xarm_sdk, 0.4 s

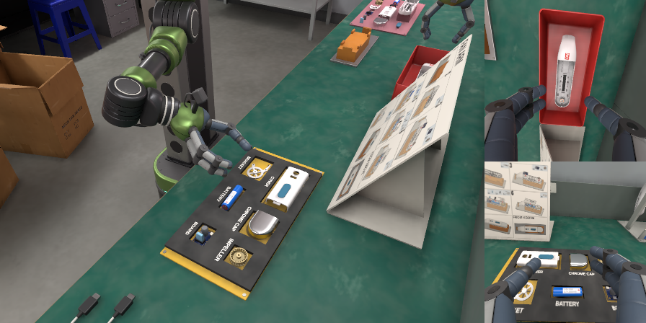R 416 -620 124, 92 -9 -39, -3 -99 14, 73, tips 0 -46 145, 12 44 147, -12 45 147. L 741 55 172, 0 0 -100, 100 -8 0, 57, tips 0 38 145, 12 -37 147, -12 -37 147. Base. Camera 676 -1121 603, -33 68 -66, 90 43 0
right.set_servo_cartesian([416.1, -620.2, 123.6, 159.6, -65.5, 16.8])
right.set_gripper_position(495)
right.move_thumb(0.0, -45.7, 145.3)
right.move_index(11.5, 44.4, 146.5)
right.move_middle(-11.5, 45.3, 146.5)
left.set_servo_cartesian([740.8, 55.4, 171.5, 179.9, -0.1, 85.1])
left.set_gripper_position(387)
left.move_thumb(0.0, 37.7, 145.1)
left.move_index(11.5, -36.7, 146.6)
left.move_middle(-11.5, -37.0, 146.9)
base.move(0.0, 0.0, 0.0)

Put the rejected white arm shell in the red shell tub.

finish()
